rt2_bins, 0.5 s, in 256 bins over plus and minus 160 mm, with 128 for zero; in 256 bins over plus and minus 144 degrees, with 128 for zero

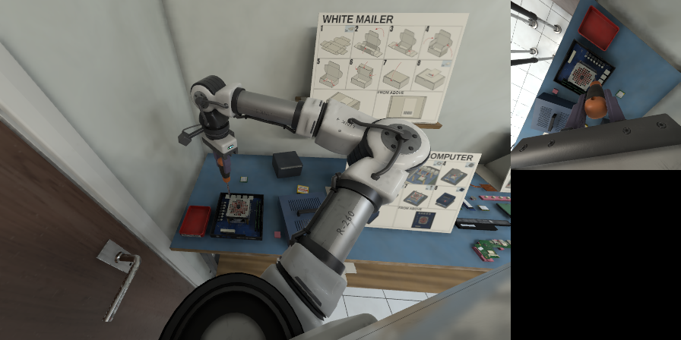R 654 -37 248, 0 0 -100, 90 45 0, 31. Base. Head -16 45. Camera 249 -23 622, 68 -20 -71, -28 -96 0

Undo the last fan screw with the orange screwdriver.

0 129 127 128 128 128 73 205 128 128 128 128 128
